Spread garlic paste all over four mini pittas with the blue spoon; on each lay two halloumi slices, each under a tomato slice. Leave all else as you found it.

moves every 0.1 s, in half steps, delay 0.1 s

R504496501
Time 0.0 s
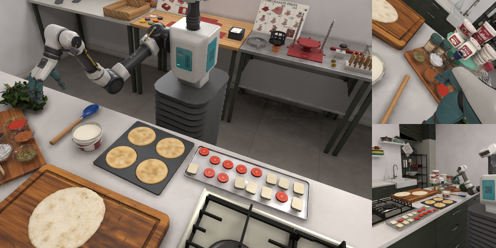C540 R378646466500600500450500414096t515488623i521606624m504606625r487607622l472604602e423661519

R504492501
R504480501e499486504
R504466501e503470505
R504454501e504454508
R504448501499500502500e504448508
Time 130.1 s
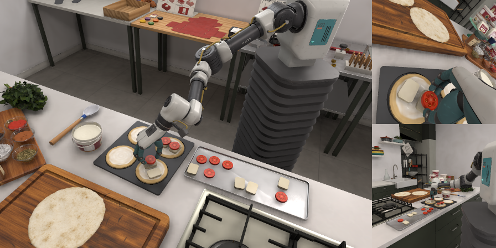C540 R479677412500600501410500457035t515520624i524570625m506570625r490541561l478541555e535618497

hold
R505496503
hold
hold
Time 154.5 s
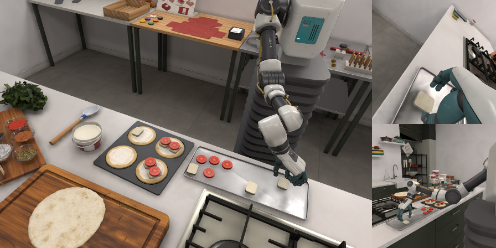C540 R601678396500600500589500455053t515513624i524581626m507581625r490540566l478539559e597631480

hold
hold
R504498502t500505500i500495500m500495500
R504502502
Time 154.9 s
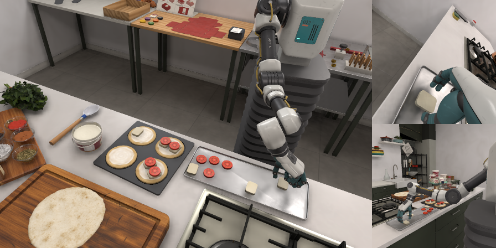C540 R601679396500600500589500455053t515513624i524581626m507581625r490540566l478539559e597631480

R503504500t500501500i500499500m500499500
R501504502t500505500i500498500m500498500r500500499l501500499
R501510502t500499500i500499500m500499500r499500500l501500500
R503518503t500504500i500497500m500497500r500500499l500500499
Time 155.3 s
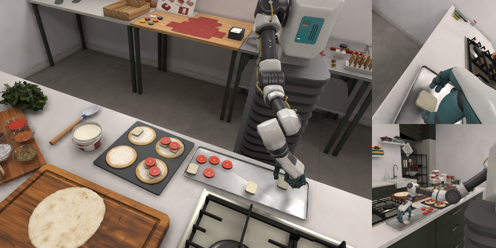C540 R601680396500600500589500455046t515516624i524577626m507577625r490540566l478539559e597631480

R503514503t499500500i500499500m500499500r500500501l500500501
Rt500501500
hold
hold
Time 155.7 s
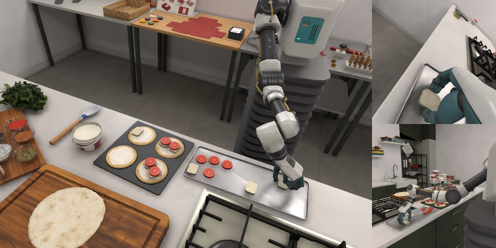C540 R601683396500600500589500455041t515519625i524575626m506575625r490540566l479539559e597631480

Rt500505500i500495500m500495500
hold
Rt500505500i500494500m500495500
Rt500501500i500494500m500495500
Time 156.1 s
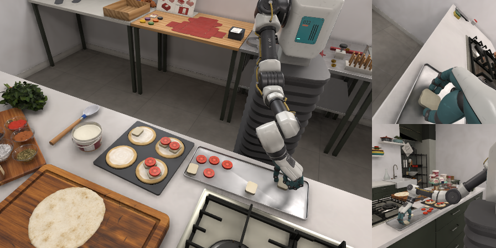C540 R601683396500600500589500455035t515522625i524572626m506571625r490540567l479539560e597631480

Rt500503499i500498499m500499499r500500499
Rt500505499m500499499r500500497l500500498
R501486502t500508499i499499499m500498499
R501464502r500500497l501500497
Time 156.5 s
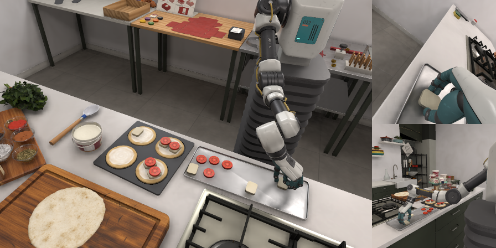C540 R601683396500600500589500455033t515522624i524569625m507570625r490540566l479539559e597631480

R495448504t501505499i499497500r500500497
R484442509500506500500
R459454519501516502500r500501498l500501498
R431472532500526500500
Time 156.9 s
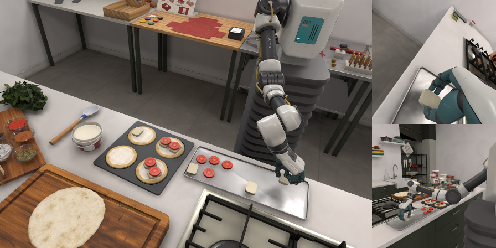C540 R600675396500600500589500454031t515524624i523569625m507569625r490540562l479539557e597632481

R408490543500532500500
R395496547500538500500
R392496546500540500500
R392498546500540500500
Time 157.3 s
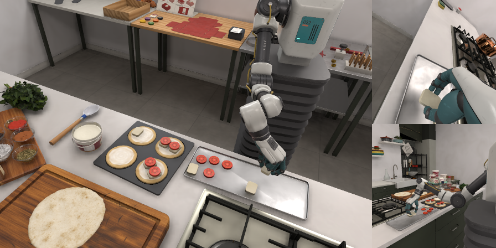C540 R582672404500600500577500436030t515524624i523569625m507569625r490541561l479540555e588640490

R394498548501538502500
R392498549501540502500
R392496549500540500500
R394496548500540500500t499503500
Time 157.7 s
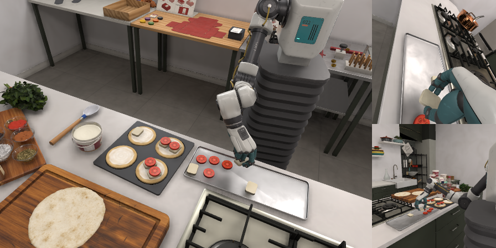C540 R560672413500600500556500417030t515524624i523569625m507569625r490541561l479540555e573645502

R391496548500540500500
R392498546500538500500
R392498549500538500500
R392496549500540500500t500505499i500498500
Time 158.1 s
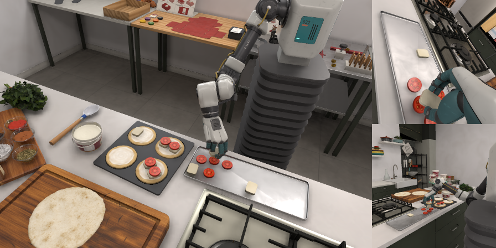C540 R540672421500600500534500406030t515524624i523569625m507569625r490541561l479540555e557645515

R392496549501540502500
R394496548500540503500
R391496548500540503500
R394496548500538500500
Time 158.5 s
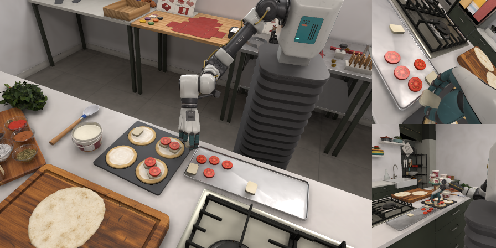C540 R515672432500600500503500400029t514525624i523569626m507569625r490541561l479540555e544640527

R392496549500540500500
R391498548500540500500
R395498547501538502500
R398498544500538503500
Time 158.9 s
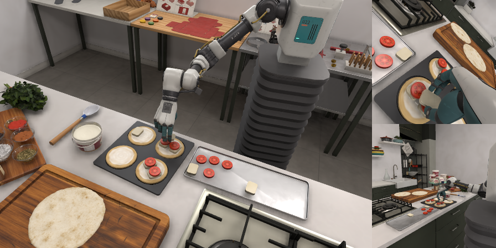C540 R493672441501600500476500403029t514525624i523569626m507569625r490541561l479540555e534633536

R416508537500532503500
R442524528500522500500
R470536515500512500500
R490538506
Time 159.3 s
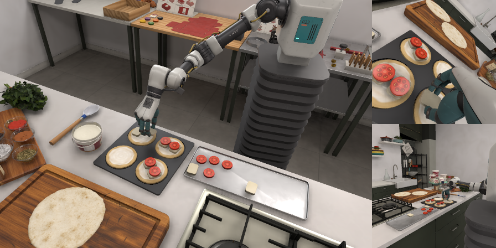C540 R475674449500600500455500411029t514525624i523569626m507569625r490541561l479540555e530629537

R501530502t501504499i500497499m499497499
hold
hold
hold
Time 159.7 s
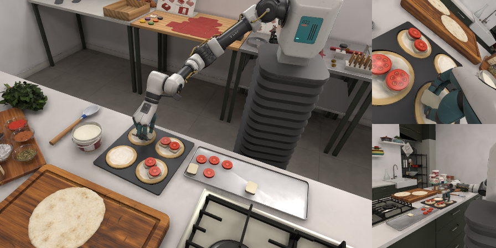C540 R473681450500600500453500412029t515524624i524568625m506568625r490541561l479540555e532631535

hold
Rt500502500i500499500m500499500
R503494500t499500500i500501500m500501500
Rt500498500i500502500m500502500
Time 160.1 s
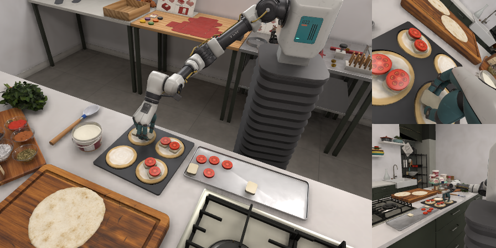C540 R473681450500600500453500412029t515524624i524568625m506568625r490541561l479540555e532631536

R503490500t500496500i500504500m500504500
R503476500t501490500i500510500m500510500r500500501l500500501
R507460499r500500502l500500502
R523454491500494500500t500494500i500507500r500499504l500499503
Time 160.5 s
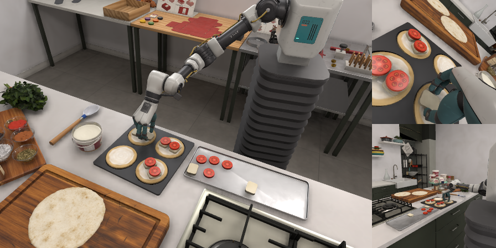C540 R473680449500600500453500412035t514521624i524571625m506571625r490541561l479540555e532630536

R544458481500486500500t500498500
R572474468500478500500l500500502
R593488455500472500500r500500502l500500502
R606496449500466500500
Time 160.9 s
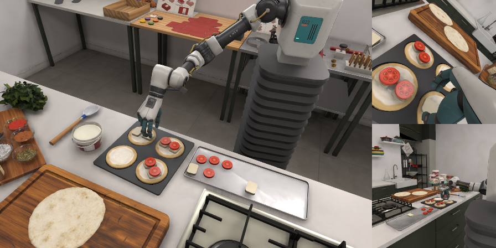C540 R481672446500600500461500408051t515514624i524580625m506579625r491540565l479539558e531630537

R608496448500464500500
R608498448500466500500
R608498448500466500500
R608496448500466500500
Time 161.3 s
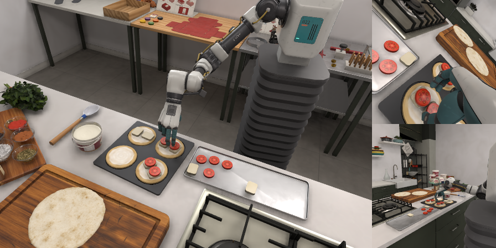C540 R502672436500600500483500401051t515514624i524580625m506579625r491540566l478539560e539637531

R605498451500466500500
R590506458500472500500
R569516468499478498500
R543530482500488497500
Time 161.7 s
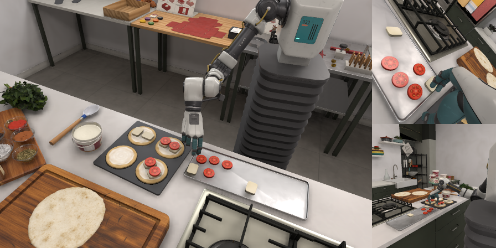C540 R522672426499600500506500400051t515514624i524580625m506579625r491540566l478539560e551643520

R520536493500494500500
R507524499500498500500
hold
hold
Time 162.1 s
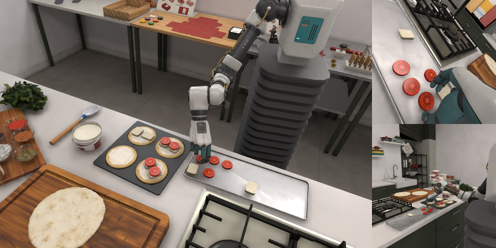C540 R528679423500600500512500401051t515514624i524580625m506579625r491540566l478539560e556646517

hold
R501514502
R501530502
R503526503
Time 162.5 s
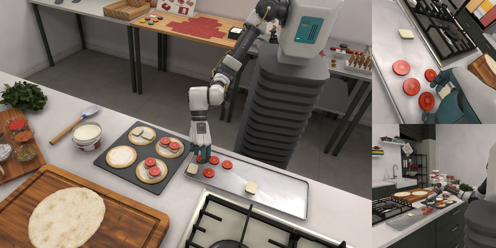C540 R528680423500600500512500401051t515514624i524580625m506579625r491540566l478539560e556646517

R503508500
R503498500
hold
hold
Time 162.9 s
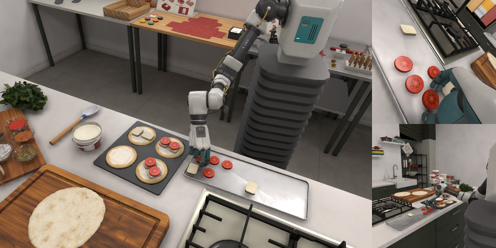C540 R528684423500600500512500401051t515514624i524580625m506579625r491540566l478539560e557646517

Rt500505500i500495500m501496500
hold
Rt500505500i500495500m500496500
Rt500505500i500495500m500496500
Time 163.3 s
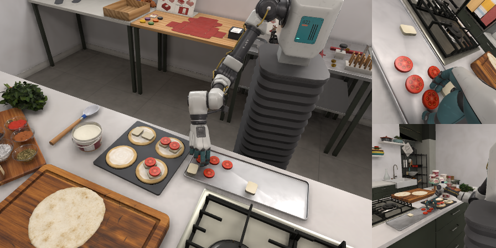C540 R528684423500600500512500401046t515516624i524577625m506577625r491540566l478539560e557646517

Ri500495500m500496500
Rt500504500i500495500m500496500
Rt501500500i500495500m500496500
Rt500502500i500499500m500499500
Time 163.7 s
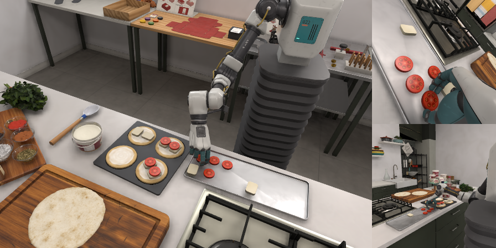C540 R528684423500600500512500401039t515519625i524572626m506573625r491540566l478539560e557646517

Rt500505499i500499499r499501498l501500498
Rt500506499r500500497
R501488502t500507499i500498499m500498499l501500497
R501470502r500500497
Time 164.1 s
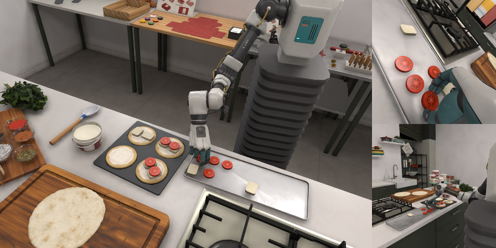C540 R528684423500600500512500401038t515519624i524571625m506572625r490540565l479539559e557646517

R497450503t501504500i499497500l500500498
R492440506500504500500l500501498
R473448515500508500500r500501498
R449466527500514500500
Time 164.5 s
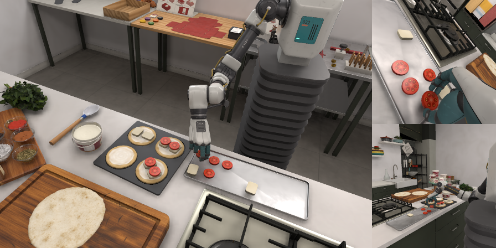C540 R527676423500600500511500401036t515520624i524571625m506572625r490540562l479539556e554645518

R426484539500520500500
R414492547500524500500
R405496552500526500500
R402496551500526500500
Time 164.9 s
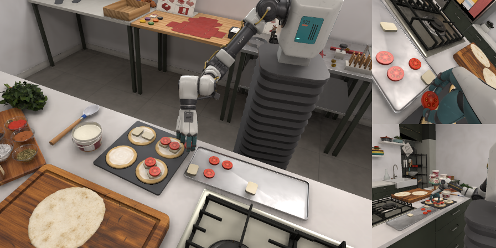C540 R513672430500600500499500400036t515520625i523571625m506571625r490541560l479540555e545640525

R402496551500526500500
R404496550500526503500t499504499
R405496552500528503500
R405496549500528500500
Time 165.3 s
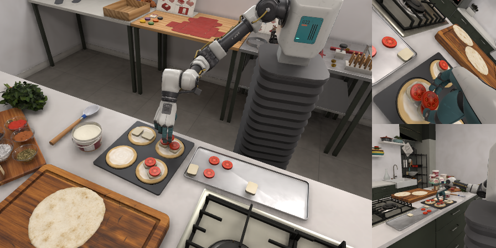C540 R495672439501600500483500402036t515520625i523571625m506571625r490541560l479540555e534633534

R405496549500526500500
R404496550500526500500
R414502547501524502500
R430510538500520503500
